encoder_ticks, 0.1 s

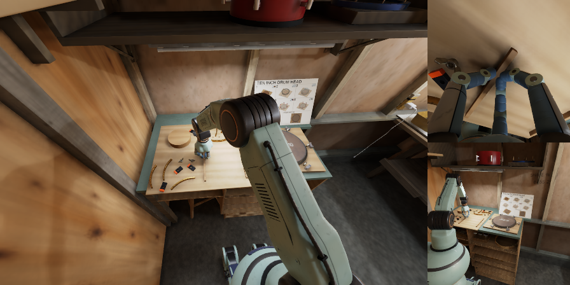R joints -21 46 83 -4 44 113, 523 215 23, 0 0 -100, 2 -100 0, 4, tips 0 -13 146, 7 7 143, -3 6 145. Torso joints 281. Base. Head -5 50. Camera 50 204 707, 64 -6 -77, -9 -100 0
1805,2576,2995,2003,2544,3335,4,0,-13,146,7,7,143,-3,6,145,281,0,0,2048,1991,2616

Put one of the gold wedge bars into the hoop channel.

1799,2548,3053,2001,2519,3341,33,1,18,124,-21,-12,115,24,-20,113,281,0,0,2048,1992,2616
